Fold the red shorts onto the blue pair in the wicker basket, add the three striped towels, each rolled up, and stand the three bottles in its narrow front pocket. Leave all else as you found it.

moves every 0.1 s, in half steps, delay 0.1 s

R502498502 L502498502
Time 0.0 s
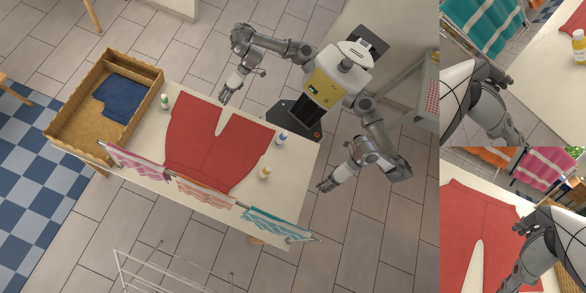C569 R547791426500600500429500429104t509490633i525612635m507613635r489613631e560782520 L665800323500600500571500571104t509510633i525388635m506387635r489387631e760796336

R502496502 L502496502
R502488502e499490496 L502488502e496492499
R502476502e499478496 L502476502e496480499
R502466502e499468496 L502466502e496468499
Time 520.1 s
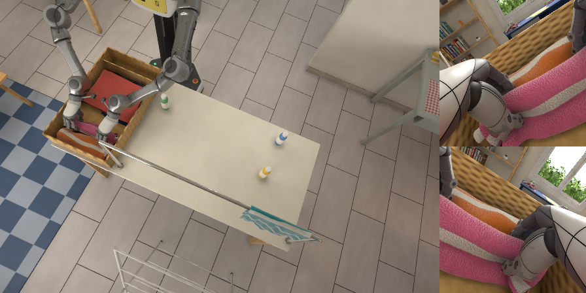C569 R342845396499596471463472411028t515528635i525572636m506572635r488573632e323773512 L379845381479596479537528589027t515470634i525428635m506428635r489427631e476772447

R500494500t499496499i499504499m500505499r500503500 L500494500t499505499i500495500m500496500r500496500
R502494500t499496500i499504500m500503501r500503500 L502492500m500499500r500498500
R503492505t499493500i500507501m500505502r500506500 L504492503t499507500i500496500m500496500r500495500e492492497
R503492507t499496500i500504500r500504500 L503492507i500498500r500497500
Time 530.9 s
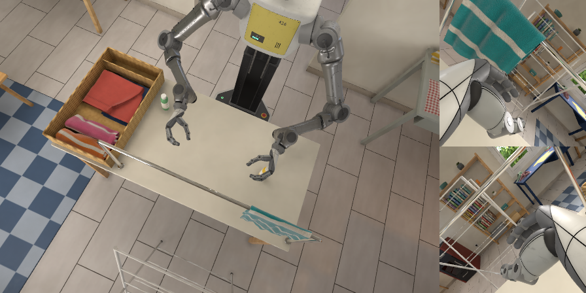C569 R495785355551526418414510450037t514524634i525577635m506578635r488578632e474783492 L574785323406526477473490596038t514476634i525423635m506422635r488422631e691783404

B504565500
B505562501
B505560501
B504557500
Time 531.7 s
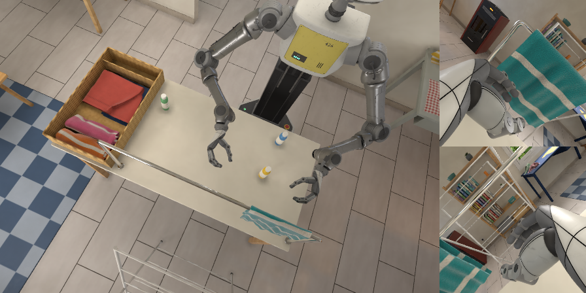C569 R542785332551526418414510450037t514524634i525577635m506578635r488578632e519783469 L622785300406526477473490596038t514476634i525423635m506422635r488422631e737783382

B503539501
B503535501
B502531500
B502526500
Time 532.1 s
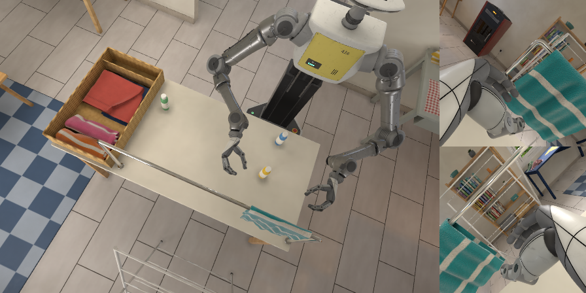C569 R557785325551526418414510450037t514524634i525577635m506578635r488578632e533783462 L637785293406526476473490596038t514476634i525423635m506422635r488422631e751783375

B502521500
B501517500
B500512500
B500507500
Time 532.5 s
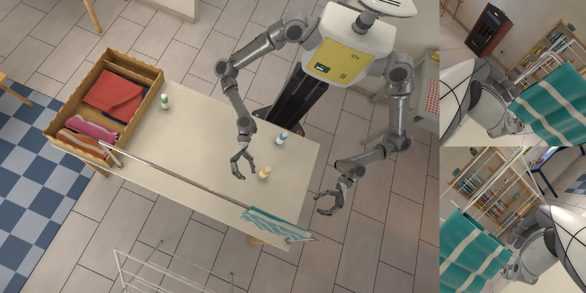C569 R565785321551526418414510450037t514524634i525577635m506578635r488578632e540783459 L645785289406526476473490596038t514476634i525423635m506422635r488422631e758783371

hold
R497498504
hold
hold
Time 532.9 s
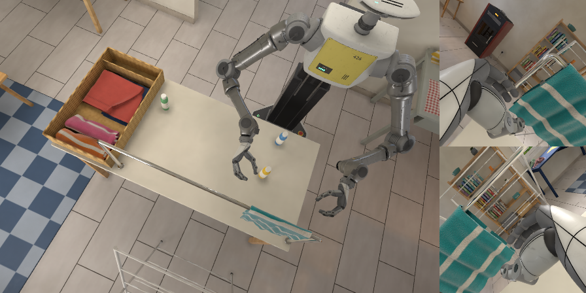C569 R566785321551526418414510450037t514524634i525577635m506578635r488578632e541783458 L646785289406526476473490596038t514476634i525423635m506422635r488422631e759783371

hold
hold
R502506488498500502500e520516487 L500502500498500500500
R500516474496500501500e540532477 L497508495496502499500e485516508
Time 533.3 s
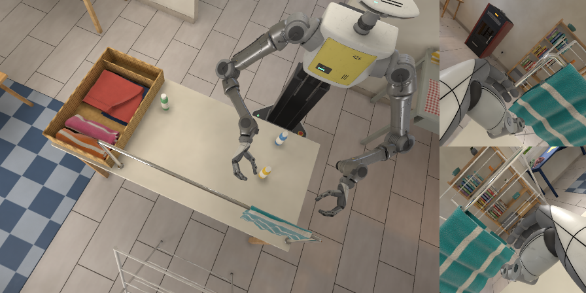C569 R566785320551526418414509449037t514524634i525577635m506578635r488578632e542784458 L646785288406526476473490596038t514476634i525423635m506422635r488422631e758784371

R500526460493500503500e550536465 L495514491494502499500e476524515
R499532447493500505500e553534455 L495518491494502499500e474524514
R498534445493498505500 L495520489492502499500
R497532449492500503500 L495520491492504499500
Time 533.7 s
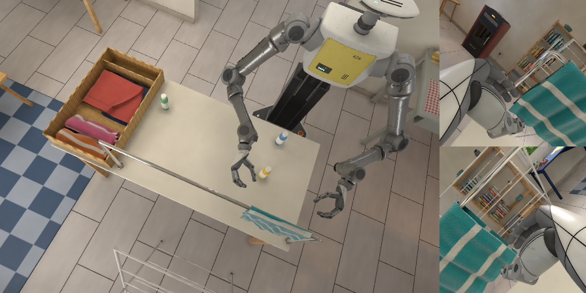C569 R565792310551524418415505448037t514524634i525577635m506578635r488578632e553791449 L644789286406526477475495597038t514476634i525423635m506422635r488422631e754789375

R497528453491500505500 L493518491492504499500
R494528457491500505500 L493516491492502499500
R490528458493500505500 L493518493
R488528458493500505500 L493518493496500499500
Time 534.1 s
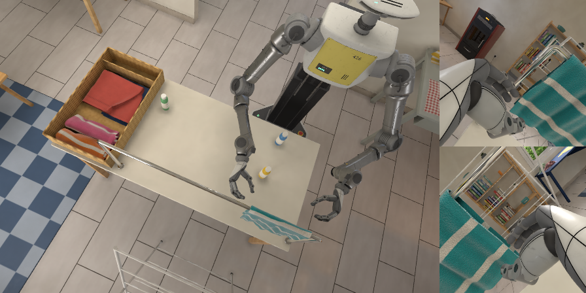C569 R564799299552520417415499447037t514524634i525577635m506578635r488578632e566796440 L643793284406526478477500597038t514476634i525423635m506422635r488422631e749792376

R486526458493500505500 L491516491494502499500
R487526462495500505500 L491516491494502499500
R490520468495500505500 L493514491494500499500
R493516475493500503500 L493512495496500497500
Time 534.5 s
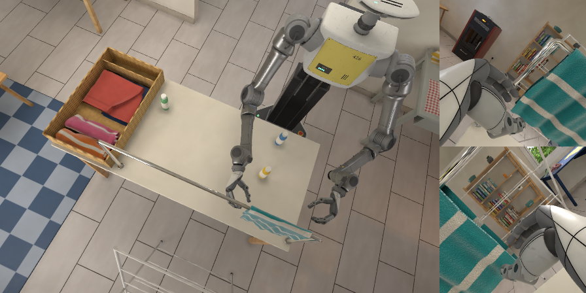C569 R561805289552519417416493446037t514524634i525577635m506578635r488578632e579796428 L641798281406525478478504597038t514476634i525423635m506422635r488422631e744795378

R502508484 L494508497496500497500
R509502493498502502500 L496506497496502499500
R513498496 L498504500496502499500
R519498493 L498504500
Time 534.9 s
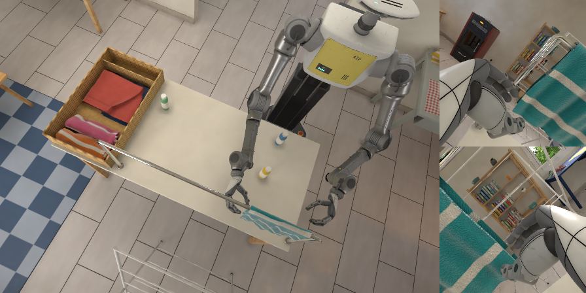C569 R562807286552517416416490446037t514524634i525577635m506578635r488578632e585796423 L640800280406526478479507598038t514476634i525423635m506422635r488422631e741796379

R524498489 L498504500498500500500
R526498490 L498500500496500499500
R523498493 L500498500
R519496497 L500498502
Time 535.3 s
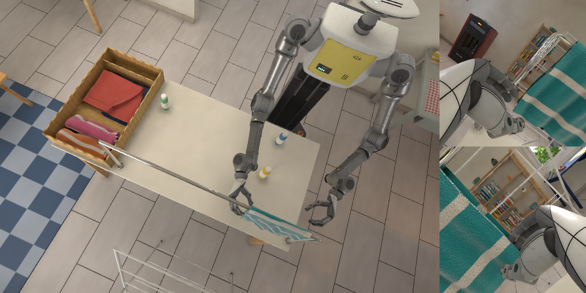C569 R567807283551517416416490447037t514524634i525577635m506578635r488578632e590796421 L639801279406526477479510597038t514476634i525423635m506422635r488422631e739797380

hold
hold
R500498502
hold
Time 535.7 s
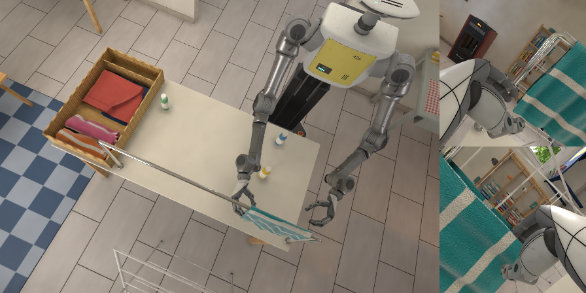C569 R569807283551517416416490447037t514524634i525577635m506578635r488578632e591795420 L639801279406526477479510597038t514476634i525423635m506422635r488422631e739797380

hold
hold
R499496504
R497496506
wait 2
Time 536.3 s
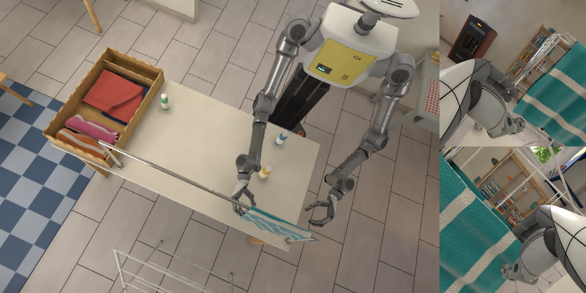C569 R569807283551517416416490447037t514524634i525577635m506578635r488578632e591796420 L639801279406526477479509597038t514476634i525423635m506422635r488422631e739797380

hold
R500498500500498502500t500502500i500497500m500497500r500498500
R496498499t500505499m500498499r500495500
R494496499t500501500i500499500m500499500r500498500
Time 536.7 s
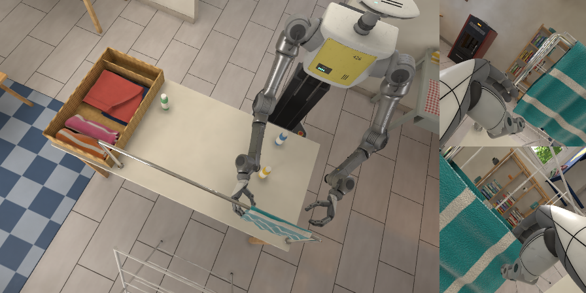C569 R568807282552518416416489446033t515526634i525575635m506576635r488576632e590795420 L639801279406526477479509597038t514476634i525423635m506422635r488422631e739797380

R494496501t500502500i500497500m500497500r500496500
R496496501t500502501i500495500m500496501r500496500
R496498501m500495500r500494500
R496498499t501504500i500495500m500495500r500495500
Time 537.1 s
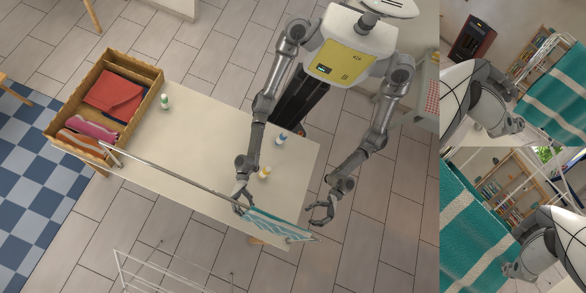C569 R567807282552518416417489446027t515528634i525571635m506572636r488571632e589795419 L639801279406526477479510597038t514476634i525423635m506422635r488422631e739797380

R496496499t501505500i500495500m500495500r500495500
R494496501t501505500i500495500m500495500r500496499
R494498501t501504500i500495500m500495500r500496499
R496496501t501504500i500495500m500495500r500496500
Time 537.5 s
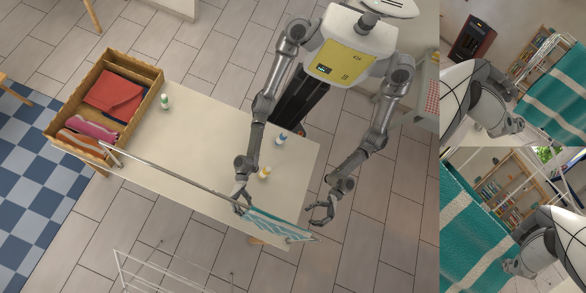C569 R566807281552518416416489446015t516534634i525565636m506565635r489565631e589794418 L639801279406526477479509597038t514476634i525423635m506422635r488422631e739797380

R496496501t501504500i500495500m500495500r500496500
R494496499t501504500i500494500m500495500r500495500
Rt501504500i500494500m500494500r500495500
R498496502t501504500i500494500m500494500r500495500
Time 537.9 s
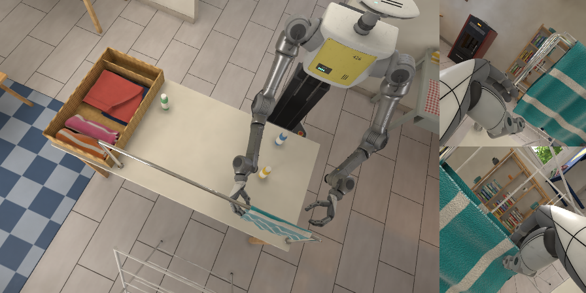C569 R565807281552518416417489446004t517539634i525558636m506559636r489559631e588793418 L639801279406526477479509597038t514476634i525423635m506422635r488422631e739797380

Rt501504500i500494499m500494500r500495500
Rt501505500i500494498m500494499r500495500
Rt501507499r500495500
Rt502514495i498492497m500495497
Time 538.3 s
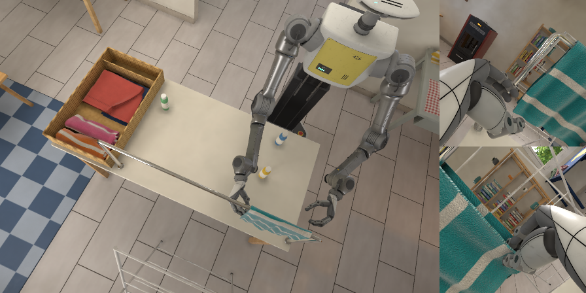C569 R565807281552518416416489446000t516538636i526555636m507555637r489553632e588793418 L639801279406526477479510597038t514476634i525423635m506422635r488422631e739797380

Rt503527489i496485494m499491495
Rt505536483i494479491m499488493
Rt505536484
Rt505536484
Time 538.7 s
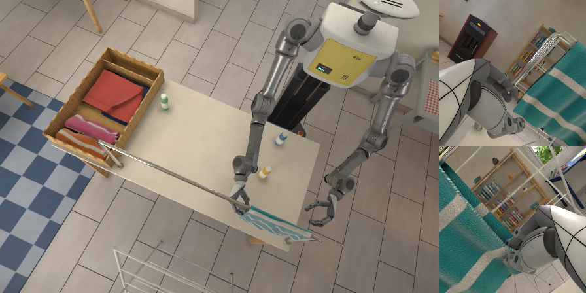C569 R565807281552518416416489446000t517539635i525553635m508555636r489551631e588793418 L639801279406526477479509597038t514476634i525423635m506422635r488422631e739797380

Rt505536484m497488494
Rt505536484
R503496510t505536484
R505496519502500498500t505536484
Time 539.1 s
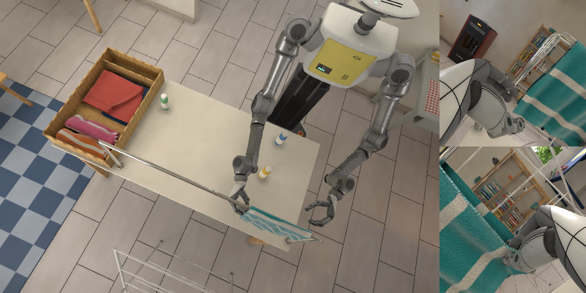C569 R566806281552518416416489446000t517540635i525554636m504554636r489551631e588794418 L639801279406526477479509597038t514476634i525423635m506422635r488422631e739797380

R510496530505500495500t505536484
R513496536505500493500t505536483
R514494540505500493500t505535483
R515492538505498495500t505535483
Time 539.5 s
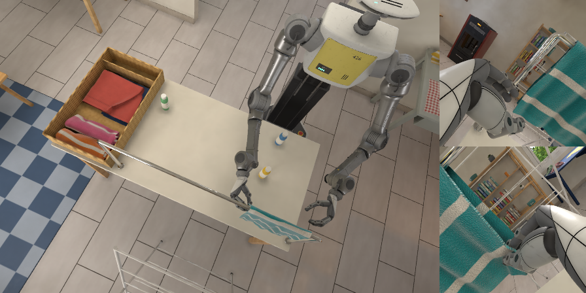C569 R568806288552519417416495446000t517540635i525554636m504554636r489551631e582798428 L639801279406526477479510597038t514476634i525423635m506422635r488422631e739797380

R515490538505498495500t505535484
R515488538505498495500t504535484e446496539
R515484536505496495500t505535484e441490534
R513482536505496495500t505535484e445488533
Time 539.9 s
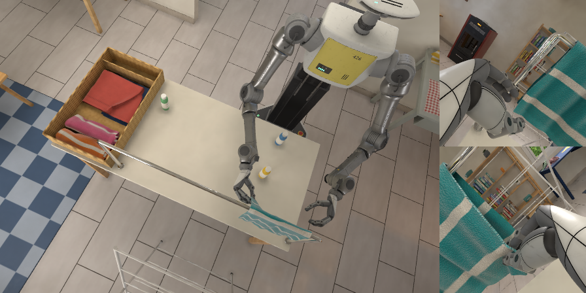C569 R572804296554520418416501445000t517540635i525554636m504554636r489551631e571798438 L639801279406526477479510597038t514476634i525423635m506422635r488422631e739797380

R513480536505496497500t505535484e452488527
R513478534502496498500t505535484e458486524
R514478532502496500500t505535484
R512476532500494502500t505535484
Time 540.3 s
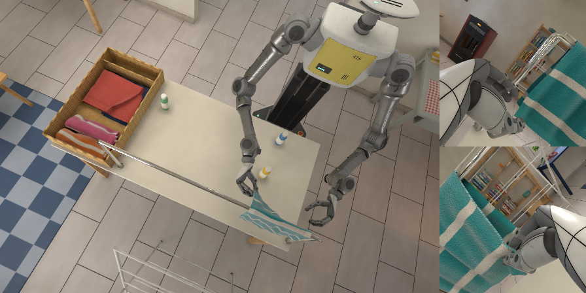C569 R575799303556521420417504444000t517540635i525554636m504554636r489551631e562795445 L639801279406526477479510597038t514476634i525423635m506422635r488422631e739797380

R512472530499494504500t505535484
R512470528499496504500t505535484
R512468528499496504500t505535484
R512468528499494504500t505536484
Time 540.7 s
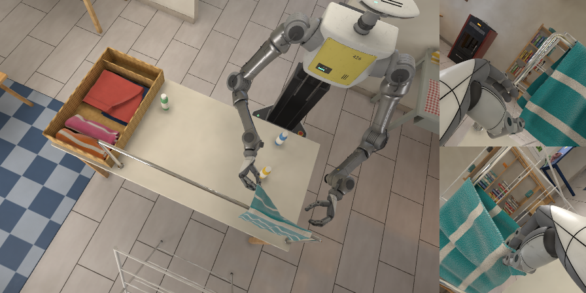C569 R577794310557523421419501441000t517540635i525554636m504554636r489551631e555793450 L639801279406526477479510597038t514476634i525423635m506422635r488422631e739797380

R509470521499494504500t505536484
R506478515t505535484
R503486508t505535483
Rt505535483
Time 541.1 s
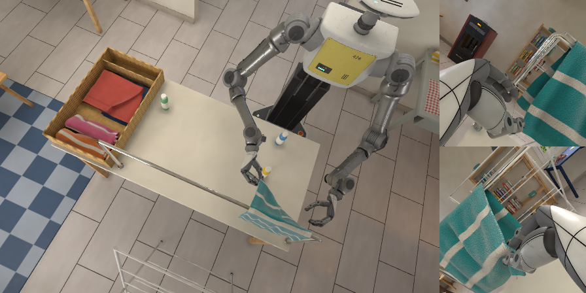C569 R578789313559524423420500439000t517540635i525554636m504554636r489551631e551790452 L639801279406526477479510597038t514476634i525423635m506422635r488422631e739797380

Rt505535484
Rt505535484
Rt505535484
Rt505535484
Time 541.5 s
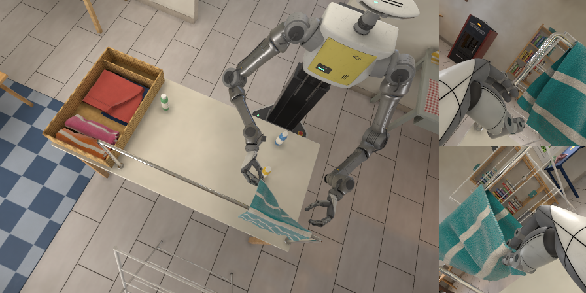C569 R578789313559524423421500439000t517540635i525554636m504554636r489551631e551790452 L639801279406526477479510597038t514476634i525423635m506422635r488422631e739797380

Rt505535484
Rt505535484
Rt505535484
Rt505535484
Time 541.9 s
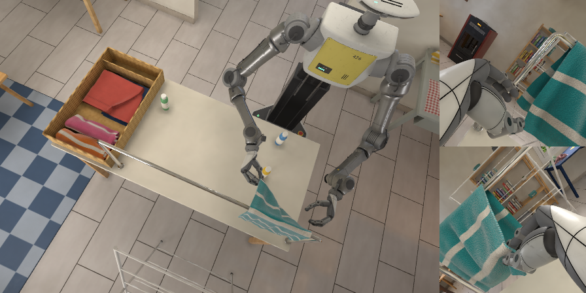C569 R578789313559524423421500439000t517540635i525554636m504554636r489551631e551790452 L639801279406526477479510597038t514476634i525423635m506422635r488422631e739797380

Rt505535484
R502498502t505535484
Rt505535484
Rt505535484
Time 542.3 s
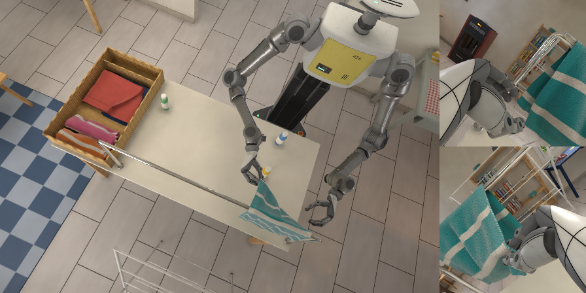C569 R578789313559524423421500439000t517540635i525554636m504554636r489551631e551790452 L639801279406526477479510597038t514476634i525423635m506422635r488422631e739797380

Rt505535484
Rt505535484
Rt505535484
Rt505535484
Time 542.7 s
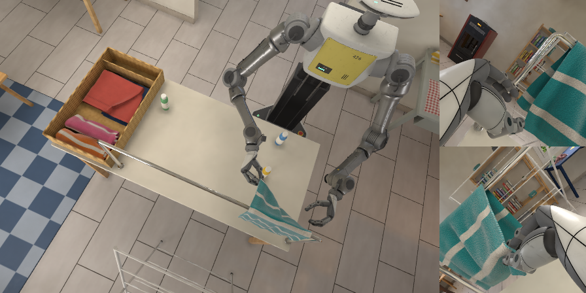C569 R578789313559524423421500439000t517540635i525554636m504554636r489551631e551790452 L639801279406526477479510597038t514476634i525423635m506422635r488422631e739797380

Rt505535484 L496502497500502502500
Rt505535484 L490506488500504502500
Rt505535484 L479512477501508504500
Rt505535484 L472518470503512505500
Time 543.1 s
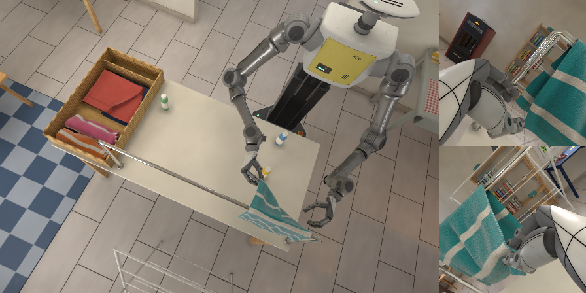C569 R579789313559524423420500439000t517540635i525554636m504554636r489551631e551790452 L637803276405524481483509598038t514476634i525423635m506422635r488422631e735797378

Rt505535484 L466520467503514507500
Rt505535484 L468520469503514507500
Rt505535484 L469516477503514507500
Rt505535484 L472512486503512505500
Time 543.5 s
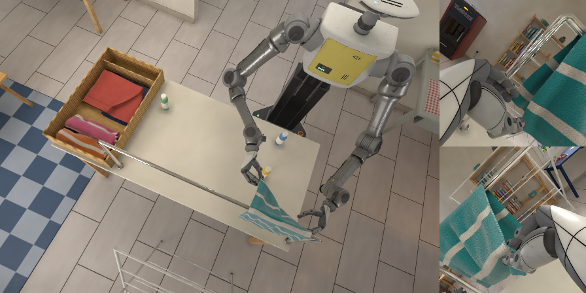C569 R578789313559524423420500439000t517540635i525554636m504554636r489551631e551790452 L629807270402519493494506600038t514476634i525423635m506422635r488422631e724794371

Rt505535484 L475510492505510505500
Rt505535484 L474506498503510505500
Rt505535484 L473504502504508503500
Rt505535484 L473506506504508501500
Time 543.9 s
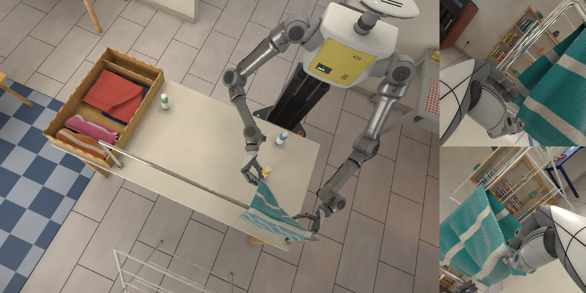C569 R578789313559524423420500439000t517540635i525554636m504554636r489551631e551790452 L622809269401516501501503600038t514476634i525423635m506422635r488422631e719791366

Rt505535484 L473504506502508502500
Rt505535484 L473502508502506502500
Rt505535484 L475500508502506500500
Rt505535484 L483498508502504500500
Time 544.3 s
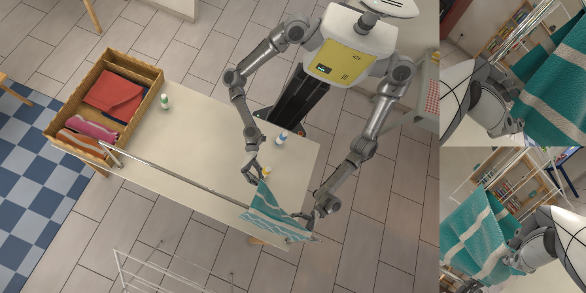C569 R578789313559524423420500439000t517540635i525554636m504554636r489551631e551790452 L616810271401514506507501600038t514476634i525423635m506422635r488422631e714789364

Rt505535484 L491498507502502500500
Rt505535484 L497498504500502500500
Rt505535484
Rt505535484
